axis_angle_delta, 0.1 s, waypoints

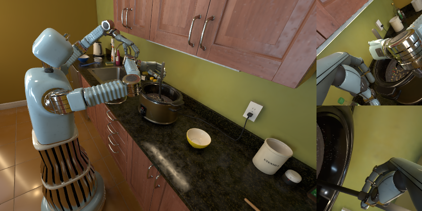R 664 -134 302, 8 -92 -37, 100 9 -1, 16, tips 15 73 127, 24 106 128, 6 106 127, -11 105 123, -27 103 106. L 555 115 384, 0 0 -100, -71 71 0, 46, tips 16 -58 127, 25 -120 127, 6 -121 127, -11 -121 123, -27 -124 106. Camera 25 -849 652, 58 63 -52, 78 -61 13

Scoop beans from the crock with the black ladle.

right position: 0.1 -0.4 -0.3; rotation: 0.99 0.04 0.11 5.1; gripper: 0.1; thumb: 0.1 1.5 -0.5; index: -0.1 -0.9 -0.2; middle: 0.0 -0.6 -0.2; ring: 0.0 -0.1 -0.1; little: 0.0 0.0 0.0
left position: -0.1 -0.1 0.0; rotation: 0.73 -0.08 0.68 0.5; thumb: 0.0 0.0 0.0; index: 0.0 0.0 0.0; middle: 0.0 0.0 0.0; ring: 0.0 0.0 0.0; little: 0.0 0.0 0.0
